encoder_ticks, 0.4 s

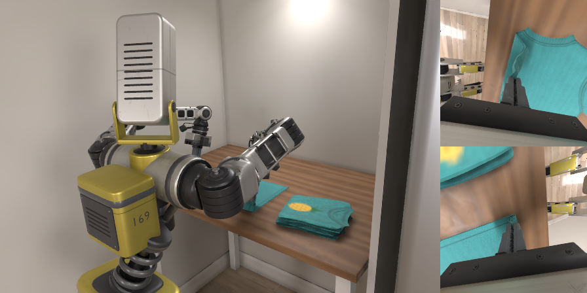R joints 101 0 -122 60 -47 82 -42, 454 0 849, -34 0 -94, -94 0 34, 3. L joints 104 40 -113 64 113 -100 -69, 488 316 909, -34 0 -94, 94 0 -34, 3. Torso joints 339. Base. Camera -463 -694 1424, 70 64 -31, 66 -75 -6
3200,2045,657,2736,1512,2977,1575,3,3227,2506,760,2780,3332,908,1264,3,339,0,0,2048

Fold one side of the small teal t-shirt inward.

3196,2042,659,2726,1514,2983,1569,1,3223,2500,760,2769,3333,904,1261,0,339,0,0,2048
